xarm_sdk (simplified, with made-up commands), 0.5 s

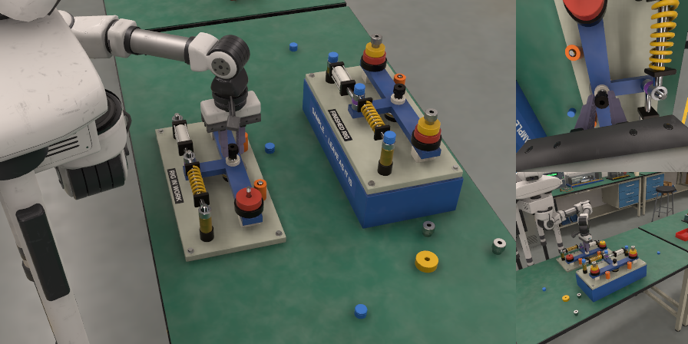R 551 96 892, 0 0 -100, -98 18 0, 22. Base. Camera 58 -898 1837, 36 65 -67, 87 -49 -1
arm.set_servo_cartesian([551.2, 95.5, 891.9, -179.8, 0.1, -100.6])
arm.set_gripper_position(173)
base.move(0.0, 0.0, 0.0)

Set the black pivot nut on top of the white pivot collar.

arm.set_servo_cartesian([550.9, 96.9, 890.9, -179.9, 0.1, -164.1])
arm.set_gripper_position(4)
base.move(0.0, 0.2, 0.0)
